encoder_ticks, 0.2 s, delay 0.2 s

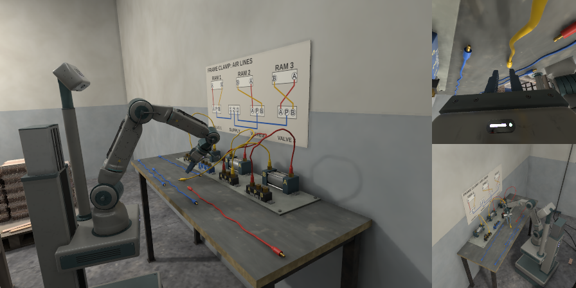R joints 9 21 17 100 18 88 38, 439 116 59, -49 34 -81, -57 -82 0, 24. Torso joints 289. Base. Camera 242 -1088 429, 27 94 -20, 96 -29 -4
2149,2287,2245,3184,2251,3044,2483,24,289,0,0,2048

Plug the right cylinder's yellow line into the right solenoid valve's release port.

2169,2289,2239,3275,2294,2992,2458,24,289,0,0,2048
